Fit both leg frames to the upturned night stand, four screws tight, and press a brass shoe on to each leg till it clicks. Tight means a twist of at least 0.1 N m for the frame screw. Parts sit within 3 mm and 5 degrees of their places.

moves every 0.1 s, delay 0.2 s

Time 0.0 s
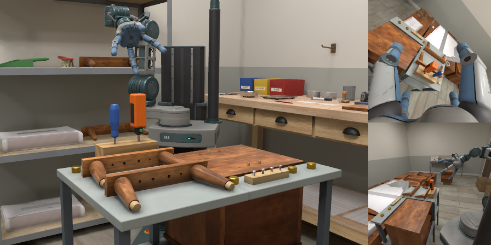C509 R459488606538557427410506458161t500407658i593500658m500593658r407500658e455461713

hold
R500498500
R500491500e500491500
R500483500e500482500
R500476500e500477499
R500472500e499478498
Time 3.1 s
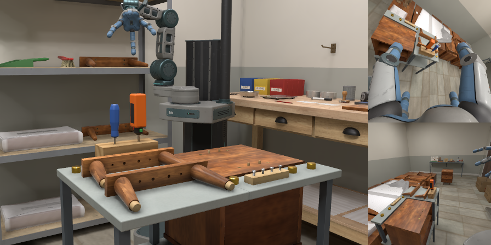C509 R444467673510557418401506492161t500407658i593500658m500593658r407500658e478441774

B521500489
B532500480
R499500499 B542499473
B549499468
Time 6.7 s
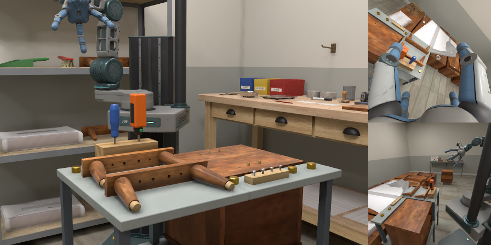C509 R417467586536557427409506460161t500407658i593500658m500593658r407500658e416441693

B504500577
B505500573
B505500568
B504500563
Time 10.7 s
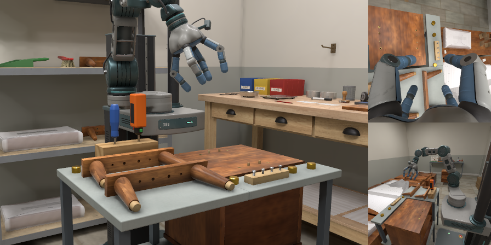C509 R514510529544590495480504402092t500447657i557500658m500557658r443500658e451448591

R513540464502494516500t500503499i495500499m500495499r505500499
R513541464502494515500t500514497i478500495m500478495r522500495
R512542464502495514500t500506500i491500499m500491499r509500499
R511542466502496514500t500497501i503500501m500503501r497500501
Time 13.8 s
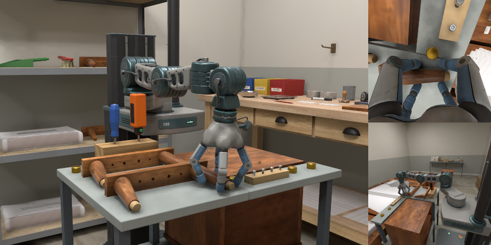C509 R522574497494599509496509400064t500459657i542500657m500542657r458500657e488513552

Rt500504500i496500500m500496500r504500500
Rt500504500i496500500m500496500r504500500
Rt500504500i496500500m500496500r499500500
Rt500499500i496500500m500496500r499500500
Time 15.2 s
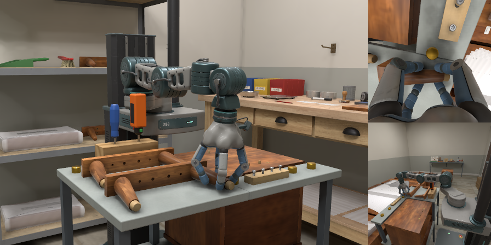C509 R522574497494599509496509400042t500467656i529500657m500528657r466500656e488513552

R500487500m500458471
R502474501498500499500
R510466507494500496500
R519464511490500494500
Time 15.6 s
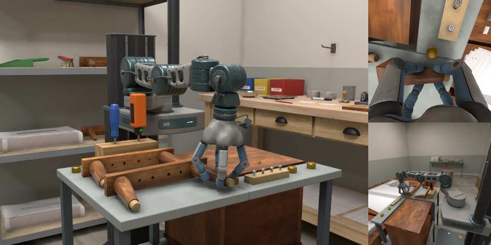C509 R522571497495600508496508400040t500469655i527500656m500528656r466500656e488511552

R521470512489500494500
R522480510492500494500
R516487509493500495500t500526488i459500473r543501474
R513488509492500497500
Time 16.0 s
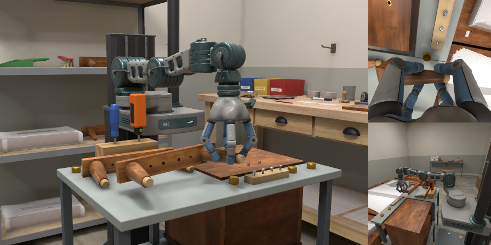C509 R530558500504600495496495400040t500469655i527500656m500528656r466500656e484506558

R517485512489500496500
R525482515485500494500e504458549
R528481519483500494500
R526483515481501493500
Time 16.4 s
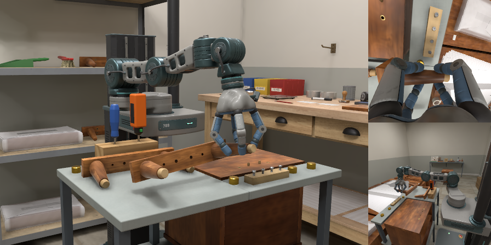C509 R538554504515598484496484401040t500469655i527500656m500528656r466500656e483505567

R527489516483501492500
R528487515483500491500
R528488516484500491500i459501473r543501473
R527488516484500491500e502502533
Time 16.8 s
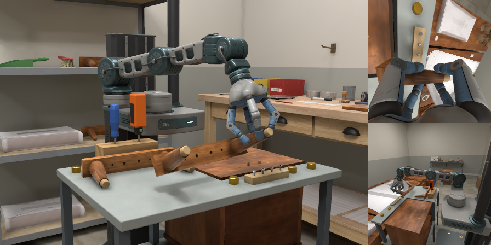C509 R551547510526588460491461408040t500469655i527500656m500528656r466500656e483497584

R528490516484500491500e503502532
R528491516484500491500i459501473r543501473
R526492515485500492500i459501473r543501473
R523493512487500493500i459501473r543501473e505494520
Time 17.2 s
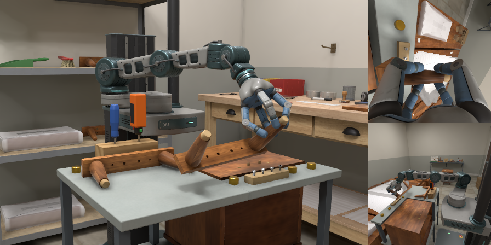C509 R563542515538572441483443420040t500469655i527500656m500528656r466500656e484499598

R522495511487500494500i459502473r543502473e508474513
R525494513486500493500i459502473r543502473e511471510
R529496517485500492500i459502473r543502473e516488510
R532496518484500491500t500525488i459502473r543502473e520503509
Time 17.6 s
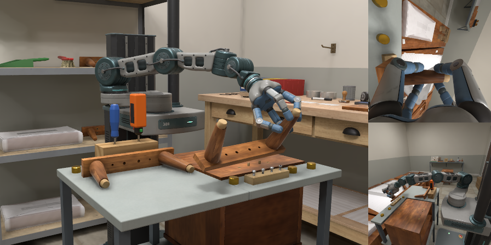C509 R573539520545554429476431432040t500469655i527500656m500528656r466500656e486496606

R534498518483500491500i459502473m501457471r543502473e525511506
R536500517483500490500i459502473m501457471r543502473e530520503
R537503518484500491500i459502473m501457471r543502473e534528502
R538507519484500491500i459502473m501457471r543502473e538536502
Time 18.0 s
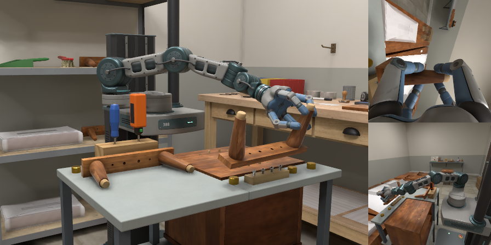C509 R587537526551530419465421449040t500469655i527500656m500528656r467500656e494495610

R536510519485500492500i459502473m501457471r543502473
R530511515489500494500i459502473m501457471r543502473
R520509510492501496500i459502473m501457471r543502473
R510505505i459502473m501457471r543502473
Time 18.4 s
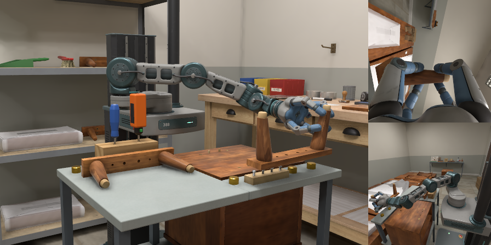C509 R603540533554506416455418465040t500469655i527500656m500528656r467500656e509509610

R503502502i459502473m501457471r543502473
Ri459502473m501457470r543502473
Ri459502473m501457470r543502473
R500500500498500502500i459503473m501457470r543503472
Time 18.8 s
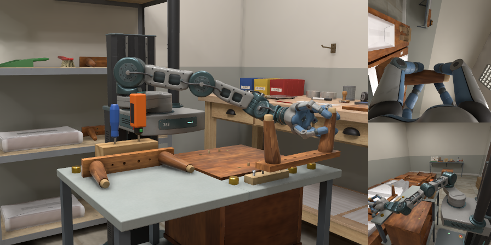C509 R607542535553500415451418470040t500469655i527500656m500528656r467500656e515517610

R500499500i459503473m501457470r543503472 B496500500
Ri459503473m501457471r543503473 B484500500
Ri459503473m501457470r543503473 B470500500
Ri459503473m501457470r543503472 B457500497
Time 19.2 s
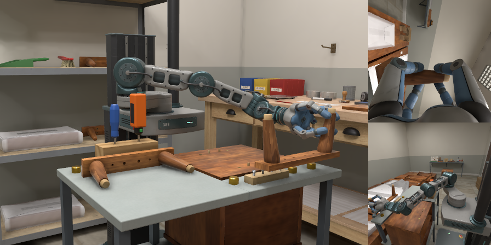C509 R607542536553500415452417470040t500469655i527500656m500528656r467500656e515517610

Ri459503473m501457470r543503472 B448501495
Rt500525489i459503473m501457470r543503473 B443501495
Ri459503473m501457470r543503473 B443501497
Ri459503473m501457470r543503473 B448501499
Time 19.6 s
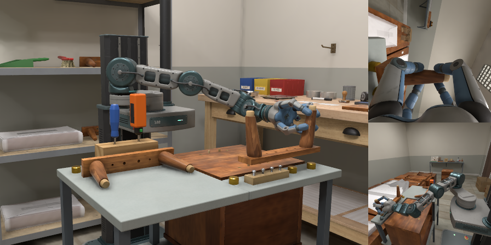C509 R596542553553500415452417470040t500469655i527500656m500528656r467500656e506517625

R500500500i459503473m501457470r542503472 B457501500
Ri459503473m501457470r542503472 B469501500
Ri459503473m501457470r542503473 B483501501
Ri459503473m501457470r542503473
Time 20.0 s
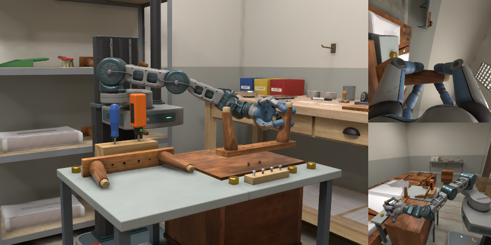C509 R583541571553500415452417471040t500468655i527500656m500528656r467500656e493517644

Ri459503473m501457470r542503473
Ri459503473m501457470r542503473
Ri459503473m501457470r542503473
Ri459503473m501457470r542503473
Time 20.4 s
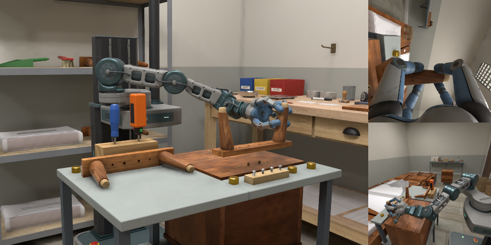C509 R582542573553500415452417470040t500468655i527500656m500528656r467500656e491517648

Ri459503473m502457470r542503473
Ri459503473m502457470r542503473
Ri459503473m502457470r542503473
Ri459503473m502457470r542503473
Ri459503473m502457470r542503473
